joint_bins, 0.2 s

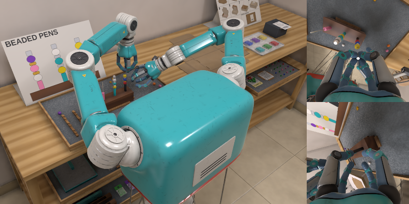R joints 84 75 -83 137 48 -35 -79, 434 -120 130, 49 61 -62, -84 15 -52, 31, tips 0 -22 124, 22 0 124, 0 22 123, -22 0 123. L joints 109 11 -67 62 -81 98 48, 451 -84 196, -1 -1 -100, 90 -44 0, 8, tips 0 11 123, 11 0 122, 0 -10 123, -11 0 123. Torso joints 337. Base. Camera -418 564 930, 56 -52 -65, -65 -76 6

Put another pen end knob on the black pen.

117 124 130 123 109 141 124 62 128 128 128 128 128 128 128 128 128 128 128 128 128 128 128 128 128 128 128 0 128 128 128 128 128 128 128 128 128 128 128 128 128 128 128 128
